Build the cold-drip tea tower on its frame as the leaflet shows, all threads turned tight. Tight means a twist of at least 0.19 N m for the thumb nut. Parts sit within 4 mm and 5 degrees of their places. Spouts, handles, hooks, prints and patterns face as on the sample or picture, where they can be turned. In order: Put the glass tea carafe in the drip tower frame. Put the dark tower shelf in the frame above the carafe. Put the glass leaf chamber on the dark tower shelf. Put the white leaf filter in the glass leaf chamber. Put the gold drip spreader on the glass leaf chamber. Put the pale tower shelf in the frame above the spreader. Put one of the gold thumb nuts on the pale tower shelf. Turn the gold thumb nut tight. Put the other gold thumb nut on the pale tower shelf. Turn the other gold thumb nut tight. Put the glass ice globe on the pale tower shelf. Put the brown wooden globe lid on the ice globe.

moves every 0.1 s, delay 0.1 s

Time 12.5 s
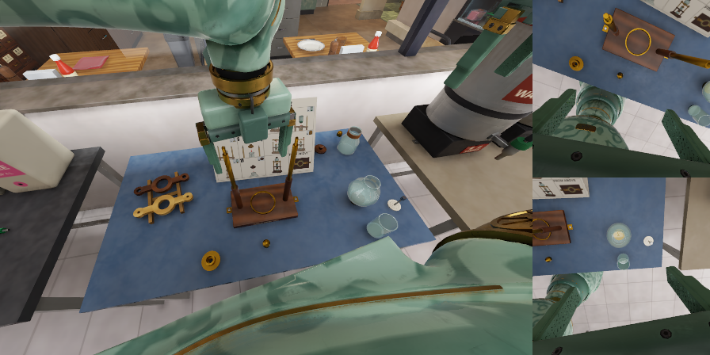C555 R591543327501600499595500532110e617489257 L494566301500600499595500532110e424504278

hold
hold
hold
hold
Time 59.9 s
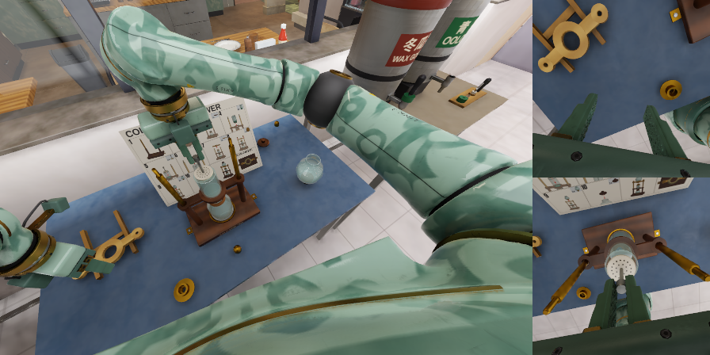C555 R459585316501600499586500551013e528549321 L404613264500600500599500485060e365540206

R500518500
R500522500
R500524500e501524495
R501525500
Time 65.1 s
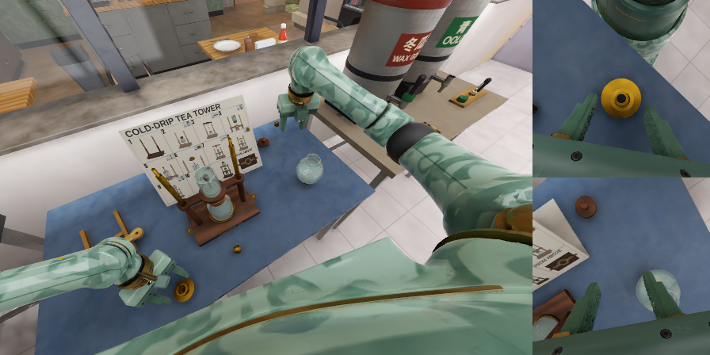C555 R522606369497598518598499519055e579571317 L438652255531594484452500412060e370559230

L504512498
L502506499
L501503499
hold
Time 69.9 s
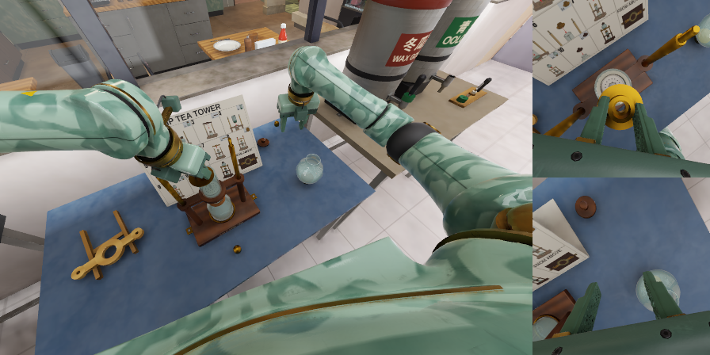C555 R522606369497598518598499519055e579571317 L461589314509594532596500473031e391523267

L497505510
hold
hold
hold
L499503500
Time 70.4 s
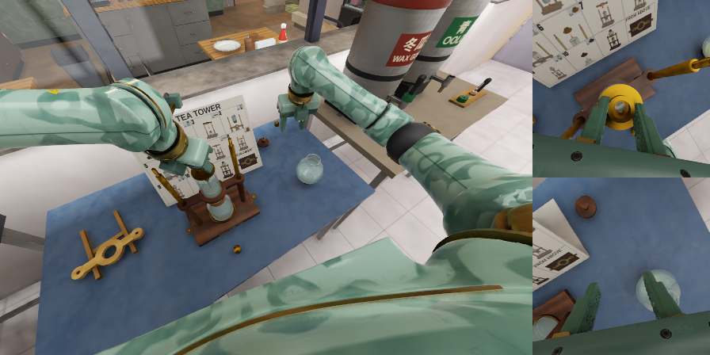C555 R522606369497598518598499519055e579571317 L461591317508594533597500477031e392524268

L498507501
L498509501
L499508500
L500507499
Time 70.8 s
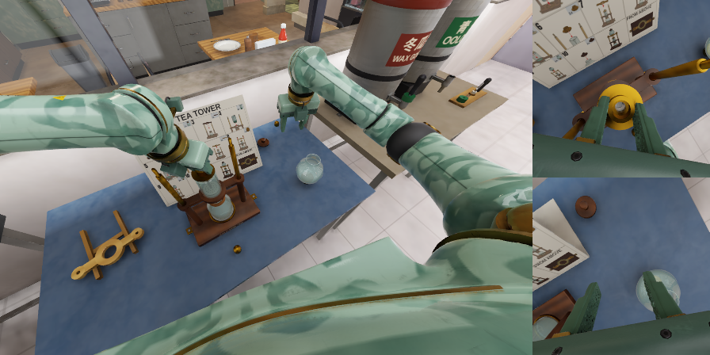C555 R522606369497598518598499519055e579571317 L460594317508594533597500477031e391527268

L500506499
L500504499
hold
hold
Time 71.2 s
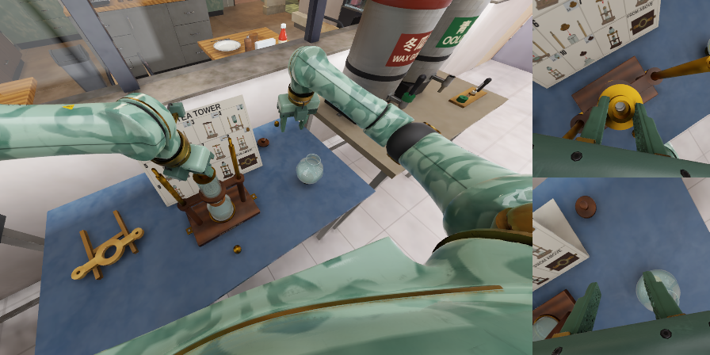C555 R522606369497598518598499519055e579571317 L460596317508594533597500477031e391528269

L500501500500499501517
hold
L500500500500500500500
L500499499
hold
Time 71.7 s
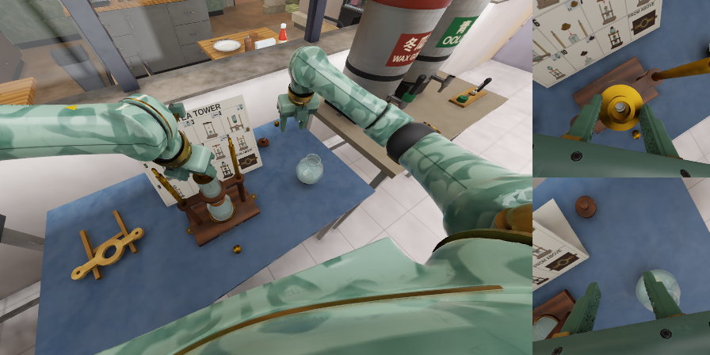C555 R522606369497598518598499519055e579571317 L460596317507594533597500477048e391528269

hold
L500495500
L500489500
L496482500
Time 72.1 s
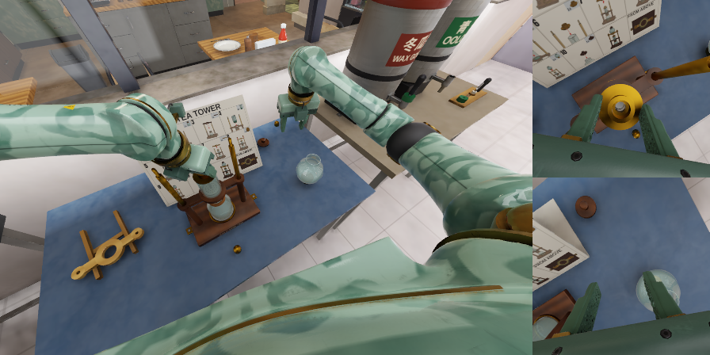C555 R522606369497598518598499519055e579571317 L460595317507594533597501477048e391527268

L487477501499499500500
L475475503498498501500
L462476503497498501500
L453480501496497501500
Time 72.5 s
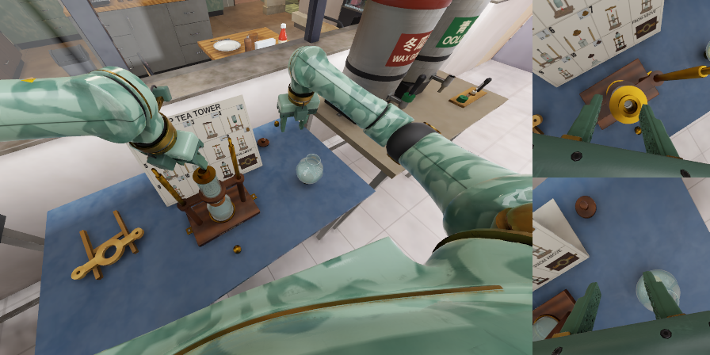C555 R522606369497598518598499519055e579571317 L453585318506595532598501479048e386521262

L449486497496496501500
L448496493496496501500
L449507487495496501500
L452517482495496501500
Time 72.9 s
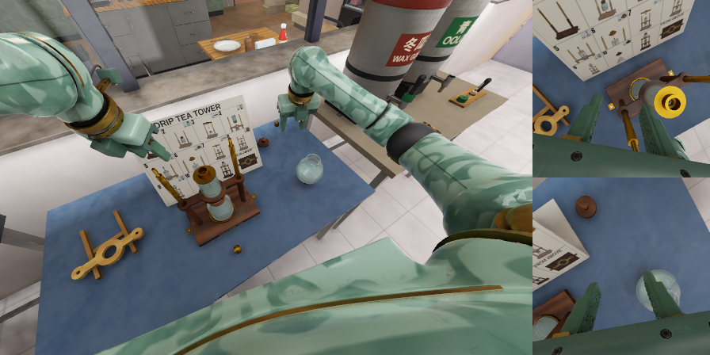C555 R522606369497598518598500519055e579571317 L431581317504596526599500484048e376523249

L456524479495496501500
L461529477495496501500
L464533476495495501500
L467536475494495501500
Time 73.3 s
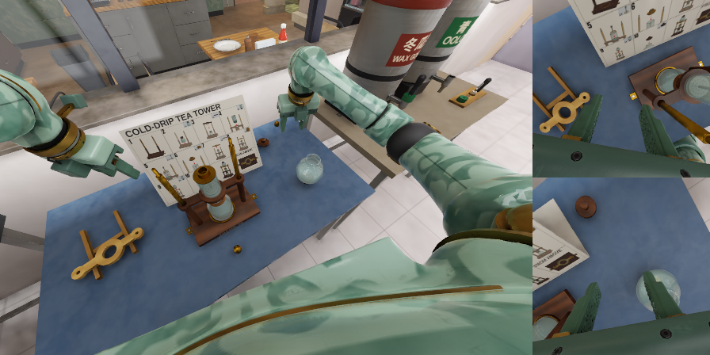C555 R522606369497598518598499519055e579571317 L413592308502598520599500489048e369530237

L469537475494496501500
L470538475495496501540
L471539476495496500540
L471539476495496500540
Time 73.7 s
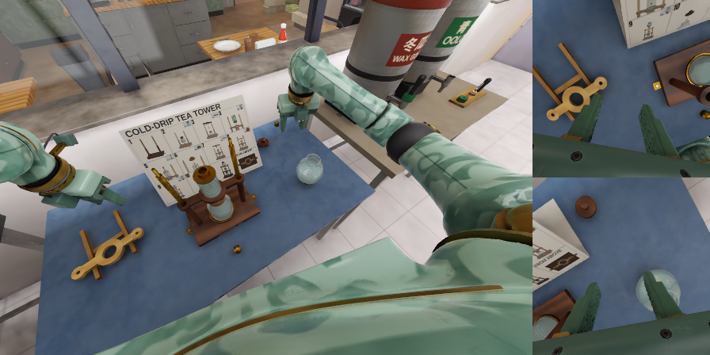C555 R522606369497598518598499519055e579571317 L400608298500599512600501496064e366537227

L471539477495496500515
L470539477496496501500
L469539478496496501500e499509490
L470537479496496500500
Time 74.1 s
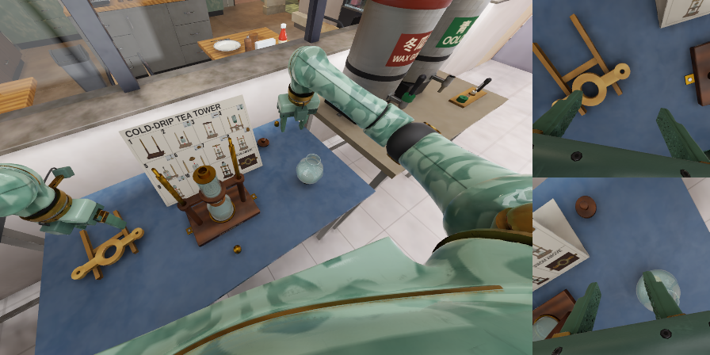C555 R522606369497598518598499519055e579571317 L387625288499600505600501501095e365543221

L470535482497497500500
L474529485498498500500
L481520489499499500500
L489511494499499500500
